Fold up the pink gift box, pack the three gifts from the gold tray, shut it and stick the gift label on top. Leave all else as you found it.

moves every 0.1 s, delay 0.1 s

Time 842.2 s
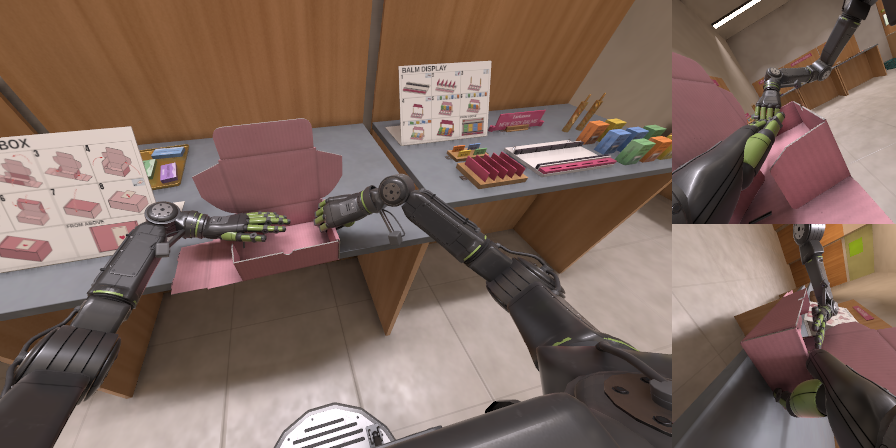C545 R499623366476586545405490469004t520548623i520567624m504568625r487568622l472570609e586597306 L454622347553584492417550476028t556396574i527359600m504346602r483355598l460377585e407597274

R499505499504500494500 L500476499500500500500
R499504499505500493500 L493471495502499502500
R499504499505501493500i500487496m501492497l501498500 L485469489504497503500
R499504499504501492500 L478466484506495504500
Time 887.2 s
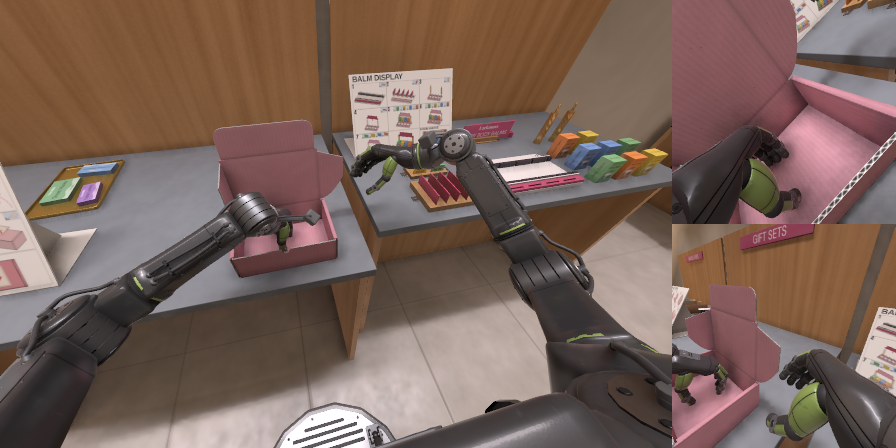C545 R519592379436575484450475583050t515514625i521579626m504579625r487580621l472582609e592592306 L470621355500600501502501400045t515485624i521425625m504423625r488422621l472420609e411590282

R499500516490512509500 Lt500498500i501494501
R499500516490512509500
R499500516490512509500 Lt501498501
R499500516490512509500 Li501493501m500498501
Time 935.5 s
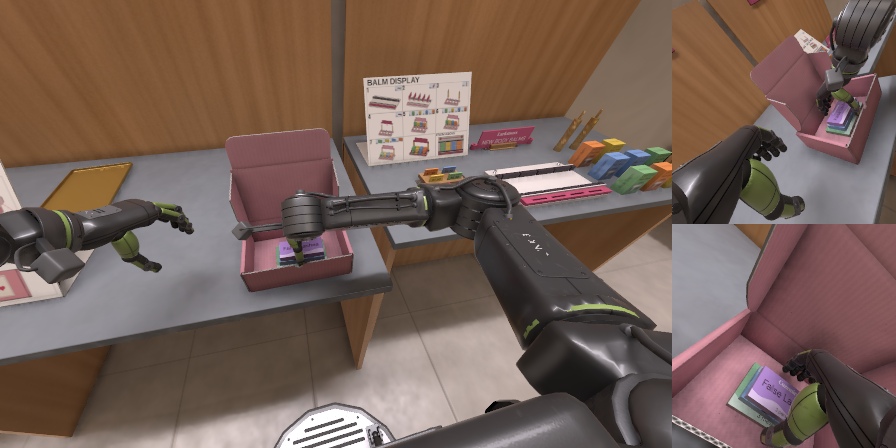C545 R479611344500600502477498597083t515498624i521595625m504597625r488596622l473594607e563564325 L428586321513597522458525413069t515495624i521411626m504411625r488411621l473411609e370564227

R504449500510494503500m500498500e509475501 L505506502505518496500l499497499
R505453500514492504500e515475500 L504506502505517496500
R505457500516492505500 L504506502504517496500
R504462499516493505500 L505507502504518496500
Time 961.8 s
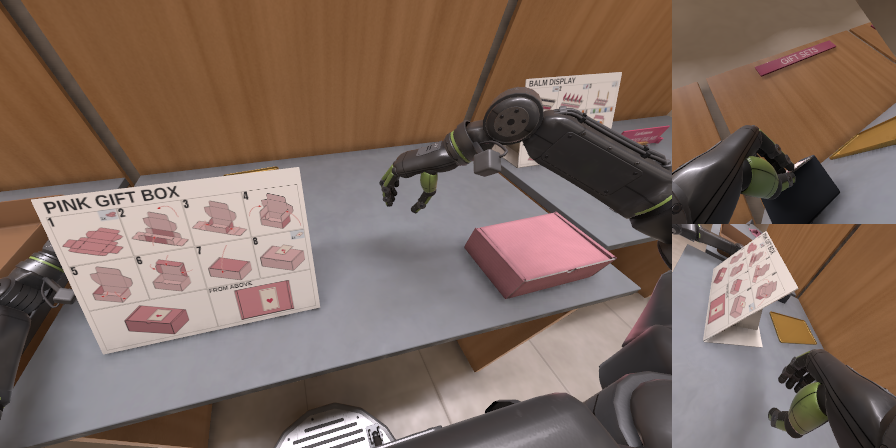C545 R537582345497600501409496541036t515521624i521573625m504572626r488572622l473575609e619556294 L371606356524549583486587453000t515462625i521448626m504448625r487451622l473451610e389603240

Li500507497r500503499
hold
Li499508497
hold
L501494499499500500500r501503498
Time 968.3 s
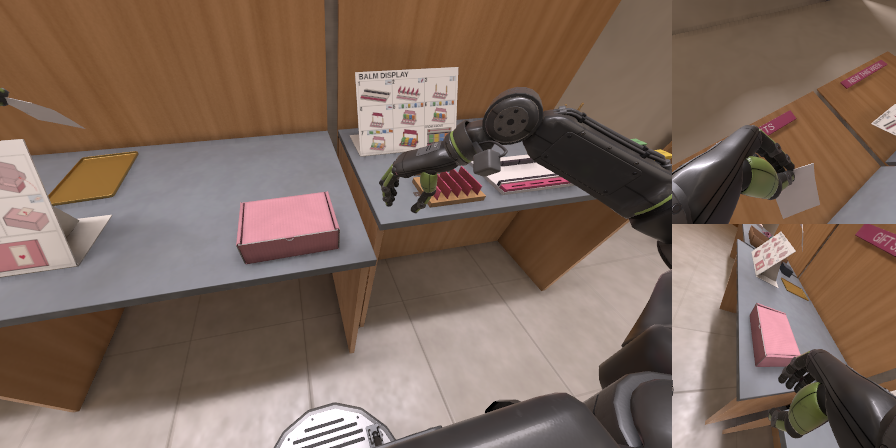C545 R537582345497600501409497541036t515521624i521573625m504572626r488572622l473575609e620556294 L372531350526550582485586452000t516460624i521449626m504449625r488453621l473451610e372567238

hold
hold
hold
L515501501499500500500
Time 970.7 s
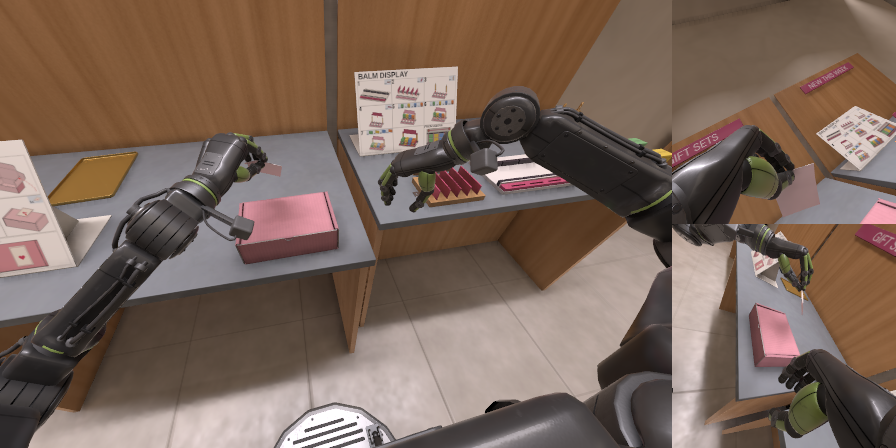C545 R532583349497600501409497541036t515521624i521573625m504572626r488572622l473575609e614557299 L469567358525552582485586450000t516459624i521449625m504448625r488453621l473451610e400601263

R459505530500499499500 L509531500502500499500
R458505531 L504530499502500499500
R459505531500499499500 L501531498
R459504531 L500527498501500500500
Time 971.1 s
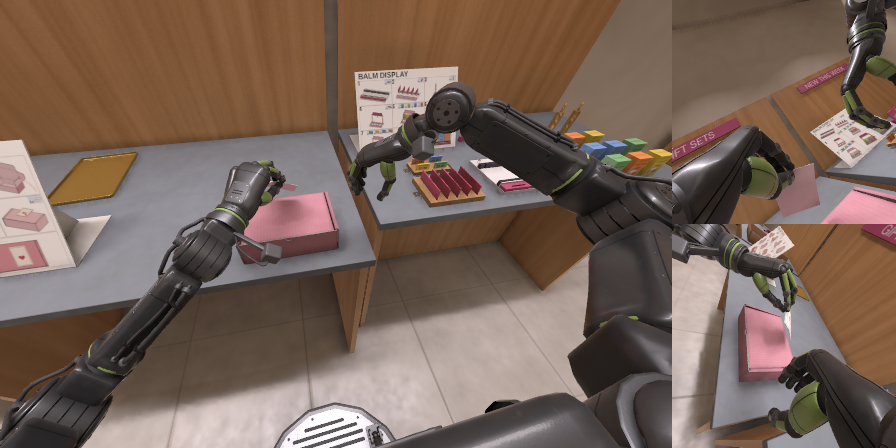C545 R516586361498600500408498540036t515521624i521573625m504572626r488572622l473575609e597559314 L472580358525550583486587452000t516459624i521449625m504448625r488453621l473451610e407612256

R458505530501499499500 L500522498501500500500
R455507526501496498500e449496523 L500518496
R453508519500493496500 L500516494
R452509507500489495500 L501515492
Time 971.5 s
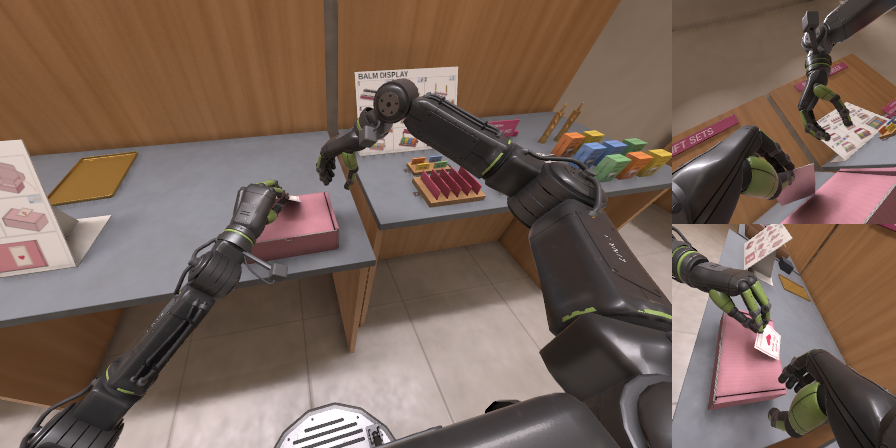C545 R498589373501600499406501535036t515521624i521573625m504572626r488572622l473575609e575557323 L472589357525549584486587453000t516459624i521449625m504448625r488453621l473451610e410617250

R453511497500485494500 L501513491
R458513492500485494500 L502513490t500492498i499508497m500503499
R465514490499487495500 L502514491
R480518493500492497500 L502514493
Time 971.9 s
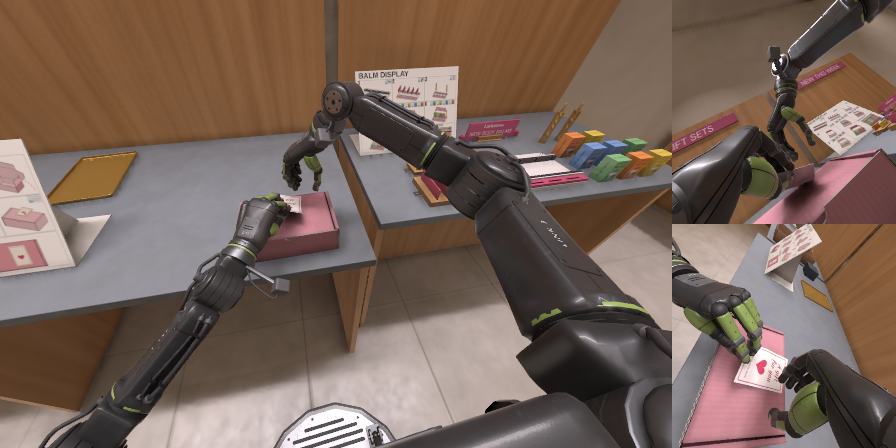C545 R477596372511599498401511513036t515521624i521573625m504572626r488572622l473575609e554557326 L473596354525549584486587453000t515459624i521449625m504448625r488453621l473451610e414621244

R492521497500496499500 L502513494
R499518499 L502508496
R500513499
R501510499e501502500
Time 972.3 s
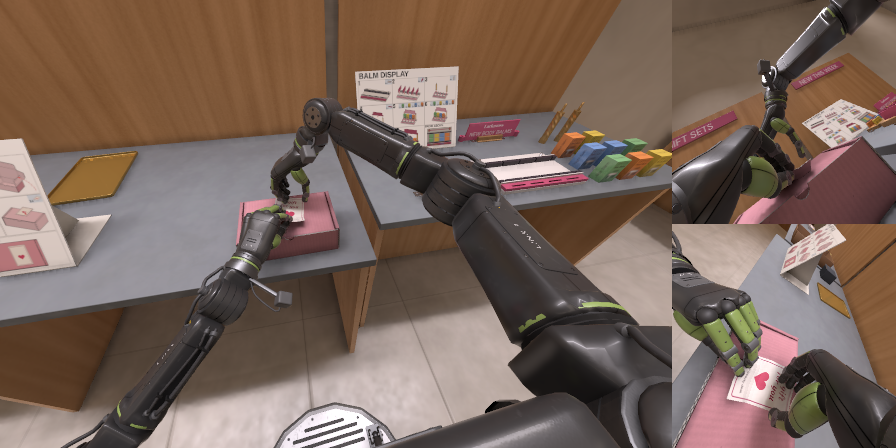C545 R475603371512599498401512509036t515521624i521573625m504572626r488572622l473575609e551561326 L473600352525549584486587453000t515460624i521449626m504448625r488453621l473451610e415623241

R501509499
Ri500500501
Lt502490496m500501500
R502497500 L502499500
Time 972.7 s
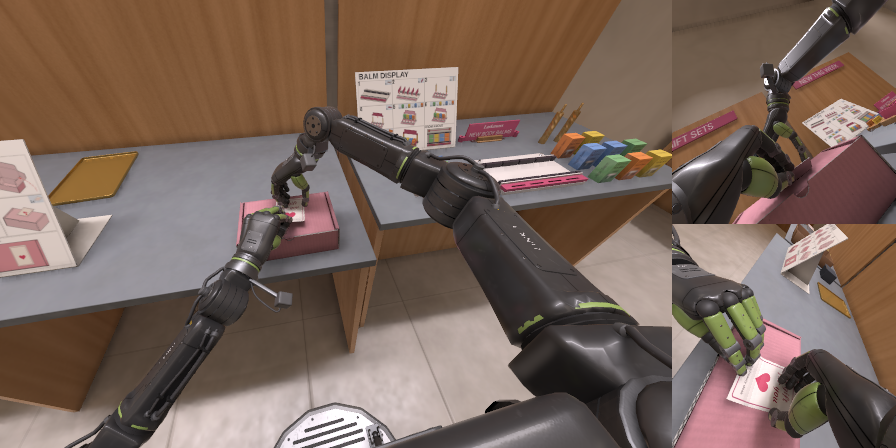C545 R475605371511599499401511509034t515521624i521571625m504571625r488572622l473575609e552561326 L473601353525549584486587453000t515461625i521448626m504450624r488453621l473451610e416623241

R503491497i500502501m500502501 L501499501
R505491482m500501500 L501499502
R507496469 L500499502
R506506476
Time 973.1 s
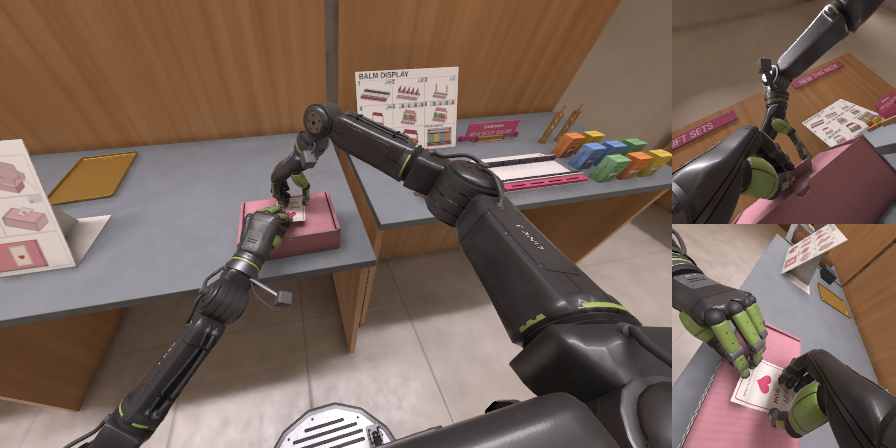C545 R476603364512599499401512509036t515521624i521573626m504572625r488572622l473575609e558561326 L473601353525549584486587453000t516461624i521448626m504450625r488453621l473451610e416623241

R503512491i500500499
R500509498 L500499500
hold
hold
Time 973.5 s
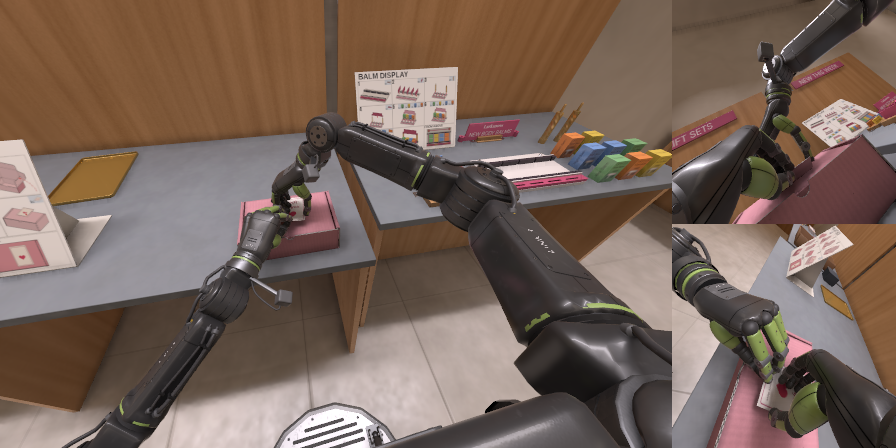C545 R476605362511599499401511510035t515521624i520571625m504572625r488572622l473575609e560563326 L473601354525549584486587453000t516461624i521448626m504450624r488453621l473451610e416623242

Ri501502501 Lt500490497m500501499
R502505499 Lt500493498i499506498
R502508499 L500498500t500497499i500502499m500501500
R502511499i501502501 Lt500501500i500499500m500499501r500499500l500499500
L500497501t500503500i500497500m500496501r500496500l500496500
Ri501504502 L501496501t500505500i500494500m500494500r500494500l499495500
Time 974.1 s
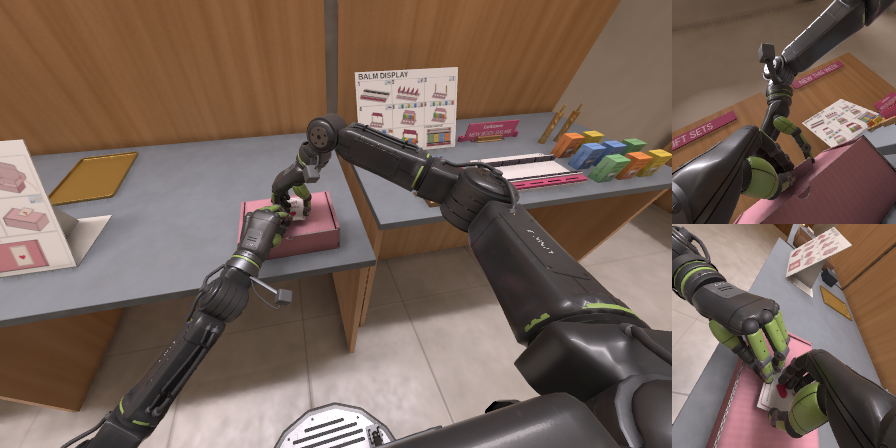C545 R476606363510600500401510510034t515521624i521570625m504571625r488572622l473575609e560564326 L473600354525549584486587453000t516462624i521447626m504449625r488452620l473450610e415623243

Rm500502501 L501496500t499509500i500490500m500490500r500492500l500487500
L501496498t499509500i500493500m500492500r500492500l500488500
R503511498i501505501m500502501 L501496495r500491501l500492500
Ri502506501 L501497491t499503500r500493501e495499496
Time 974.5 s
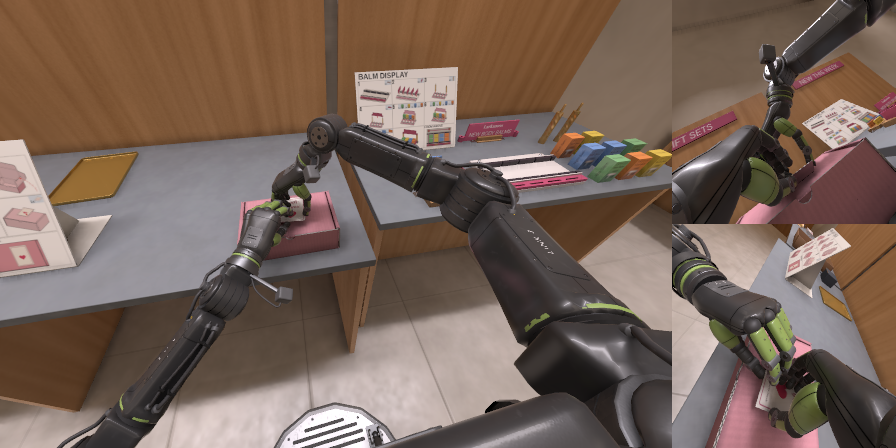C545 R476605363509600499401509510034t515521624i521570625m504572625r488572622l473575609e560564326 L473599354525549584486587453017t516472625i521439626m504440625r488444620l473437610e415622243

L501496487t499500499
Rm499503501 L501495485
Ri500507502 L501495484t501497499
Ri499507502 L501497487t501495500m500499500
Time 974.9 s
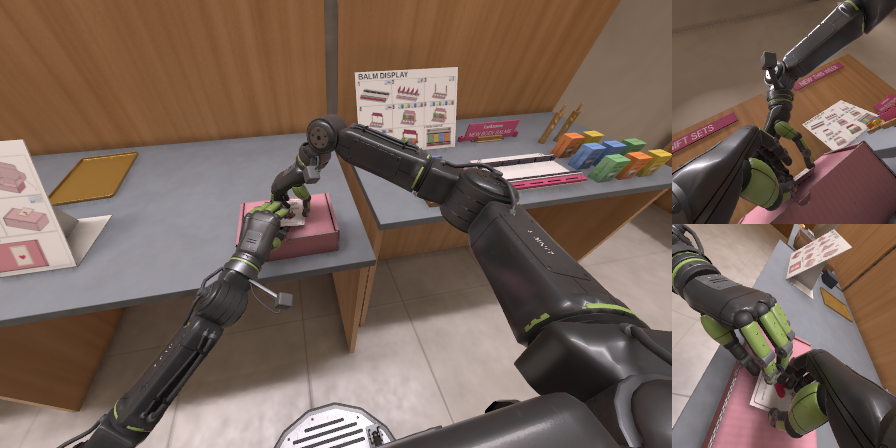C545 R476605363509600499401509509035t515521624i522571625m504572625r488572622l473575609e560564326 L474598349525549584486587454018t514473624i521439626m504439625r488438621l472437610e413622240

R503511501i499508502m500503502 L501499494
Ri499508501
Ri499508501 L500500501
Ri498509501
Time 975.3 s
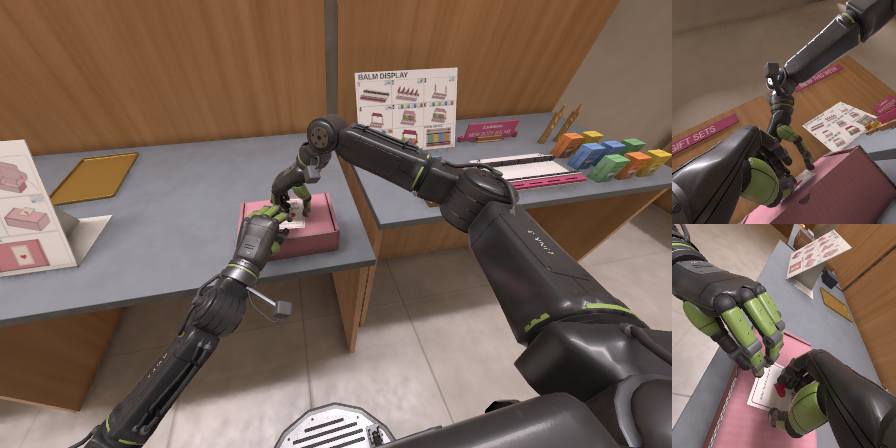C545 R476605363509600499401509509035t515521624i522571626m504572625r488572622l473575609e560564326 L474598347525549584486587453014t515468624i521439626m504438625r488438621l472437610e413623239

hold
Rm500503501
L500500501
L500501502
hold
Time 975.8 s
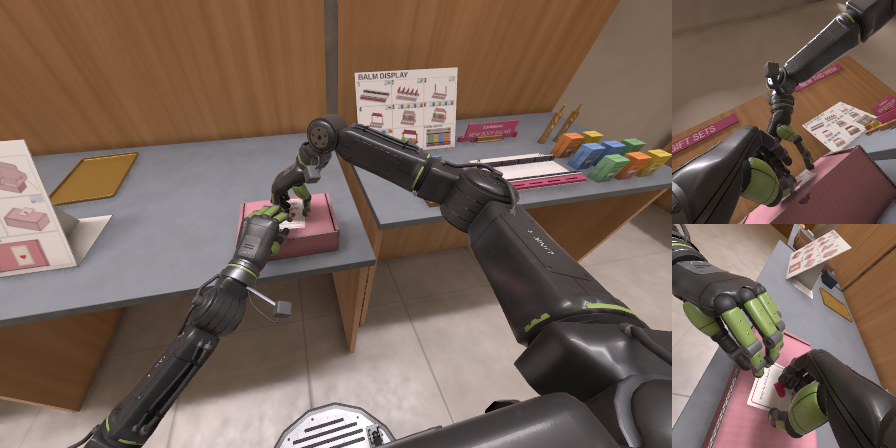C545 R476605363509600499401509509036t515521624i521573626m504572626r488572622l473575609e560564326 L474598347525549584486587453014t515468624i521439626m504438625r488438621l472437610e413623239

Ri500507500
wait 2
R503504501t500498500i500508501m500505501r500503499l500502500 L498491491t500512500i500488500m500488500r500487500l500488500
R501498503500500498500i500509501 L495481481t500518500i500482500m500482500l500485500
R489500517500495503500m500504501r500502500 L488477477499500500500m500485500r500489500l500487500
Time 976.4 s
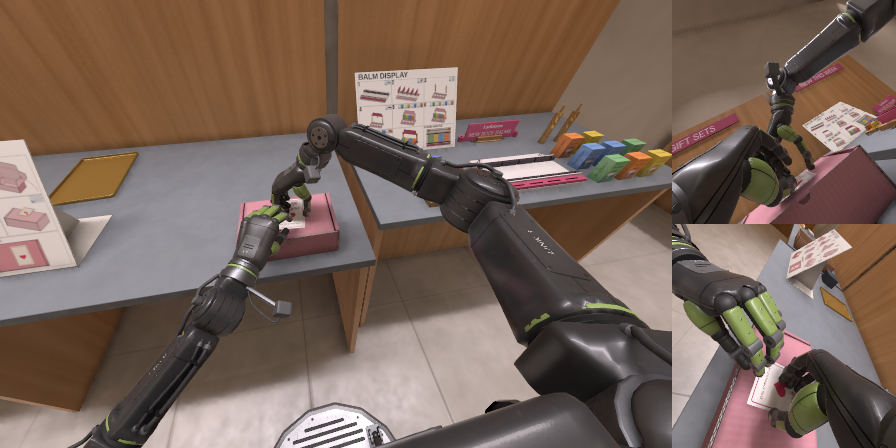C545 R476605362510599499401510509040t515520624i521576625m504575625r488574622l473576609e560564326 L473595344525549584486587453026t515474624i521433626m504432625r488432622l472430610e410621238

R479505529501490509500i500504500 L480477477497499501500m500492500r500491500l500491499
R483511521501493507500i499500500m500501500 L468481482494497501500r500494500
R494516508i500499500m500502501 L460485488492495502500
R501517501t499502500i500502500m500502501 L456488491491495502500
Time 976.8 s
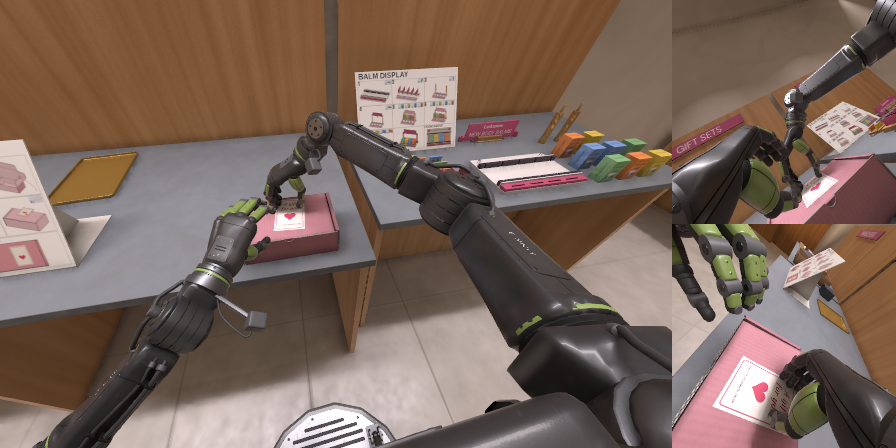C545 R470606371501600500400501500044t516517624i521578625m504574625r488575622l473577609e550565326 L460587335520556580487583446050t515486624i521421626m504421625r488420621l472418609e396612235

R502515501t499509499i500498499m500500501 L456490494490495502500e459458489
R502509501t500515498i500494499m500498500 L457491495490495502500
R502503498t501521496i500491499m500496499 L460491496491495502500
R506502483t501517497m500497500r500497500l500497500e520502500 L467492496493496502500
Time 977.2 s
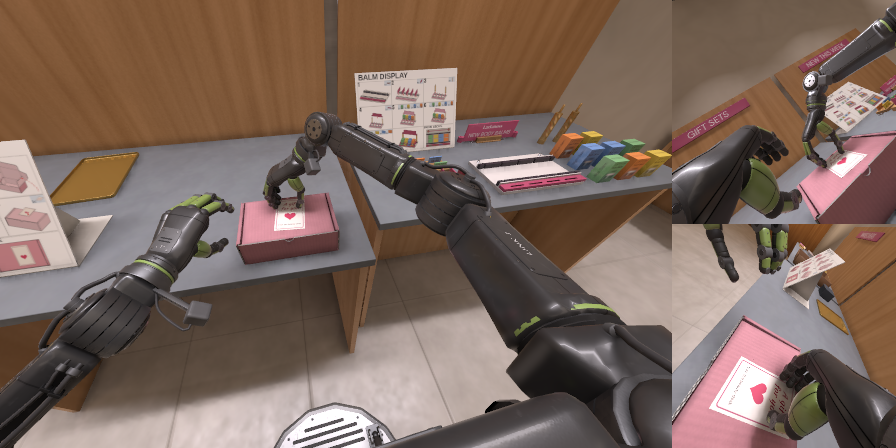C545 R470606370501600501400501500030t516529623i521576625m504572624r488575622l473577609e551565326 L441583332513567573489574434050t515486624i521421626m504421625r488420621l472418609e381594228

R510503468t499490502i500498501m500502501r500500499l499500500e531506499 L477493496495497502500
R510509473m500504502r500501500e523508498 L490495496
R506515487i501501501m500505501l500502500
R503516496t500491501m500504501
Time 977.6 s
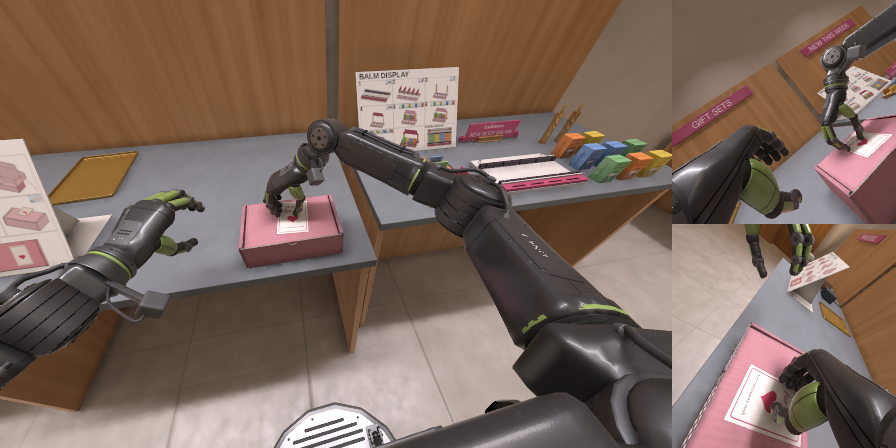C545 R471606362500600502400500501031t514527623i520574625m504573625r487575622l472576609e559567326 L434582331511570570490571430050t515486624i521421626m504421625r488420621l472418609e376587225

R503515498t501490501
R504509498t502489501
R505503496t503488502i501501501
R511499488499502495500t502489502m500503502
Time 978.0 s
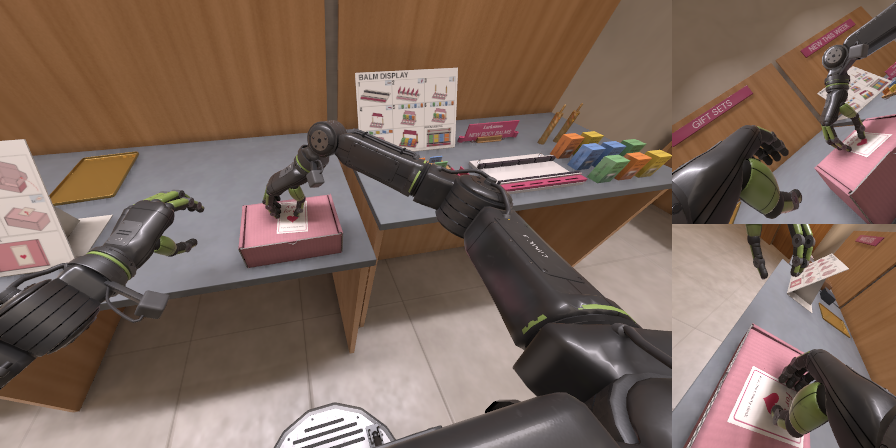C545 R472606362501600501400501500042t515518624i521575626m504575625r487575622l473577609e560567326 L434582331511571570490571430050t515486624i521421626m504421625r488420621l472418609e377587225

R516498479499505493500t501495501
R519496475499507492500t500503500
R517497476499506493500t499505499i500499499
R511503485499504496500t499505499m500498499
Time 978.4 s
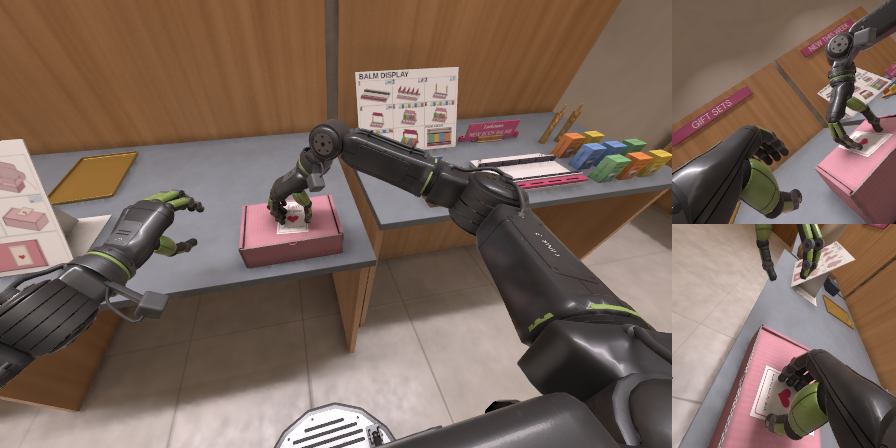C545 R479605353510599499401510509044t516517625i522574626m504577627r487575622l473577609e567564325 L434582330511570570490571430050t515486624i521421626m504421625r488420621l472418609e377587225

R504510494
R502511499i499500500m500498499
R503508499
R504501500i499502501
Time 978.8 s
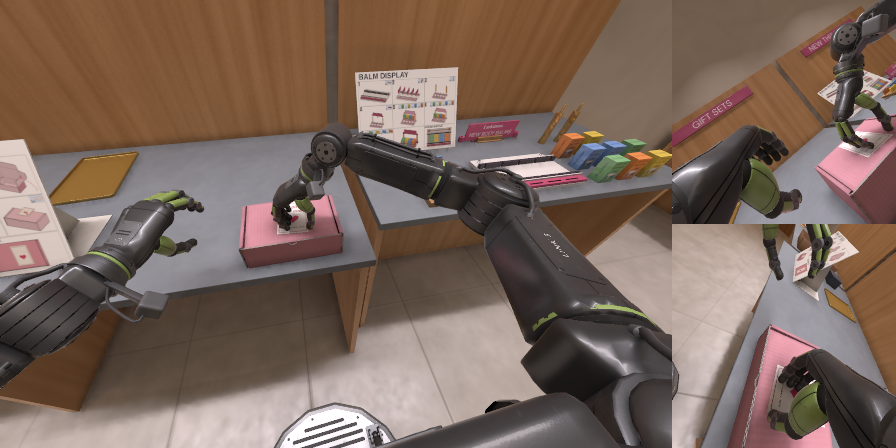C545 R479606352510599499401510510039t515519624i521572625m504574624r487575622l473577609e568565325 L434582331511570570490571430050t515486624i521421626m504421625r488420621l472418609e377587225

R502496500499499499500i500503501m501500501
R493499502500494504500e497501500
R484504503501490509500
R488511501501492507500i500499500
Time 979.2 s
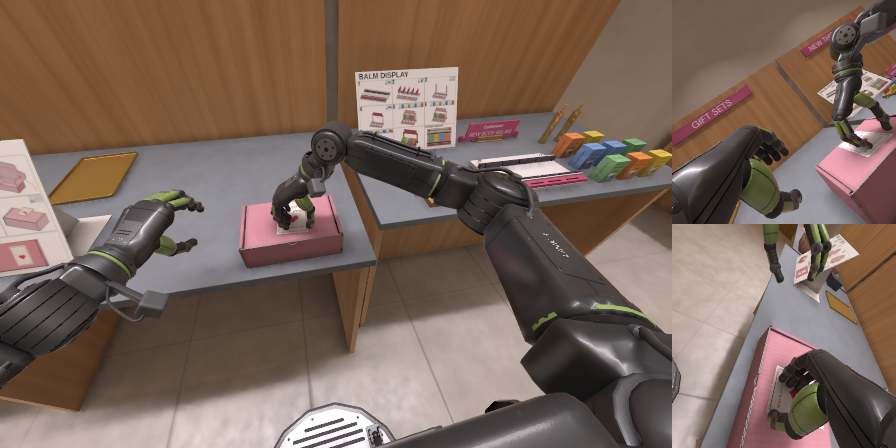C545 R476606352504600500400504503039t515519624i521574625m505573625r487575622l473577609e566566325 L434582331511571570490571430050t515486624i521421626m504421625r488420621l472418609e377587225

R496516499i500501500m499501500
R501516499m499503501
R501514499i500506501m499504501
R501503499499500499500i501507501m500504501 L500500501
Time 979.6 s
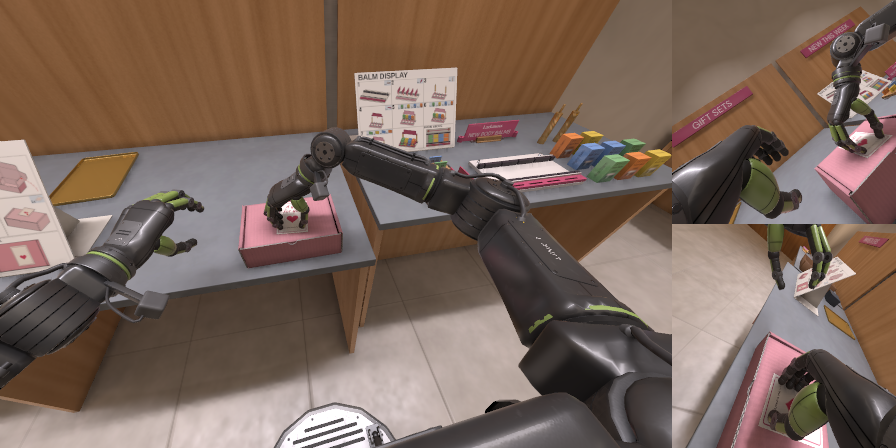C545 R474606353501600501400501500037t515519624i520570624m504572624r487575622l473577609e565568326 L434582331510570570490571430050t515486624i521421626m504421625r488420621l472418609e376587226

R502491500m500505502
R508480500500502501500i501508502m500505502
R517472501501505502500i500501500m500501500
R531474502502510504500i500498499m500498499
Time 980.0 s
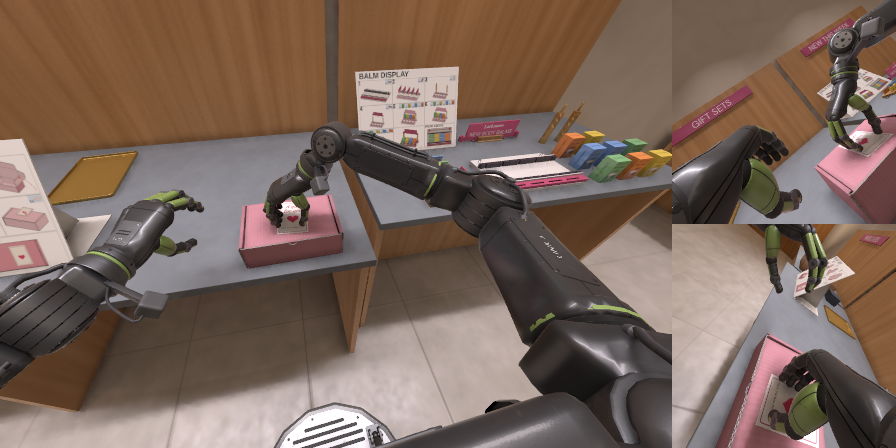C545 R476601352501600500400501502043t515519624i521578626m504577626r487575622l473577609e570565324 L434582330511571570490571430050t515486624i521421626m504421625r488420621l472418609e377586224

R541478505502514506500i500496499e545493489
R547480507501516506500
R546481507501515506500
R546481507501515506500
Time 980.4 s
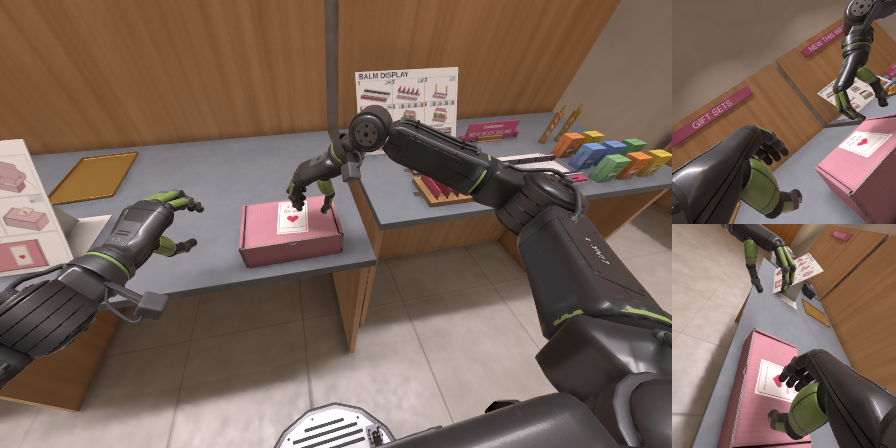C545 R495591356492600504404491525040t515519624i521574625m504575625r487575622l473577609e589562318 L434582330511570570490571430050t515486624i521421626m504421625r488420621l472418609e376587225

R545481506501516506500
R544481506502516506500
R541483506502514506500
R534485505501511504500
